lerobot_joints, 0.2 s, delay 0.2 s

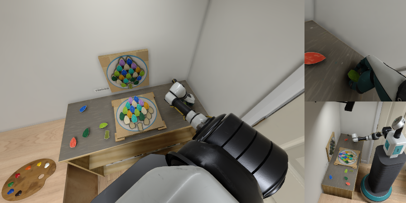R joints 2 35 74 2 -91 111, 303 -585 23, 2 2 -100, -46 -89 -3, 18, tips 15 25 124, 15 72 125, 7 43 71, -9 40 63, -21 39 57. Torso joints 451. Base. Head -40 52. Camera 48 -54 746, 47 -39 -79, -64 -77 0
{"j1.pos": 2.2, "j2.pos": 34.6, "j3.pos": 73.6, "j4.pos": 1.6, "j5.pos": -90.8, "j6.pos": 111.4, "grip.pos": 19, "thumb_x.pos": 15.1, "thumb_y.pos": 24.6, "thumb_z.pos": 124.1, "index_x.pos": 14.9, "index_y.pos": 71.9, "index_z.pos": 125.0, "middle_x.pos": 6.6, "middle_y.pos": 43.1, "middle_z.pos": 70.8, "ring_x.pos": -9.4, "ring_y.pos": 40.0, "ring_z.pos": 62.5, "little_x.pos": -20.8, "little_y.pos": 39.0, "little_z.pos": 56.5, "t1.pos": 450.8, "forward.pos": 0.0, "left.pos": 0.0, "turn_left.pos": 0.0, "pan.pos": -40.1, "tilt.pos": 51.9}

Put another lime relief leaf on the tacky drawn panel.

{"j1.pos": -5.5, "j2.pos": 41.0, "j3.pos": 90.5, "j4.pos": 6.4, "j5.pos": -93.8, "j6.pos": 104.9, "grip.pos": 3, "thumb_x.pos": 15.3, "thumb_y.pos": 28.8, "thumb_z.pos": 123.4, "index_x.pos": 15.3, "index_y.pos": 67.3, "index_z.pos": 124.4, "middle_x.pos": 6.4, "middle_y.pos": 44.2, "middle_z.pos": 67.6, "ring_x.pos": -10.4, "ring_y.pos": 41.1, "ring_z.pos": 59.6, "little_x.pos": -21.2, "little_y.pos": 39.3, "little_z.pos": 55.8, "t1.pos": 450.9, "forward.pos": 0.0, "left.pos": -0.1, "turn_left.pos": 0.0, "pan.pos": -40.0, "tilt.pos": 51.9}
